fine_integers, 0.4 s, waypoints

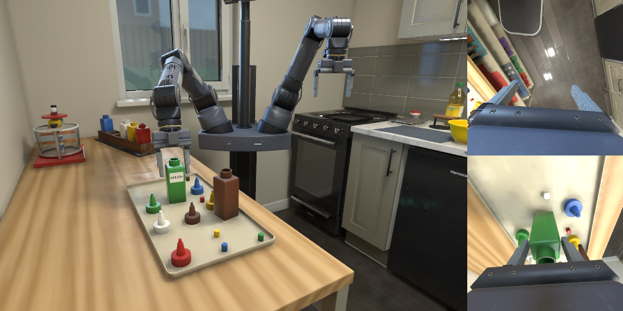R 709 -230 99, 29 11 -95, -36 93 0, 66. L 431 309 305, 0 0 -100, 0 100 0, 110. Base. Camera 1509 -52 395, -96 0 -29, 0 100 0
70900,-23007,9913,-5212,27856,787,6570,43086,30916,30497,1,-31395,0,11000,0,0,0

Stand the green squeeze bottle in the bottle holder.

70717,-23088,9927,-5214,27856,790,6570,43080,30917,30498,0,-31402,-13,11000,13,11,0
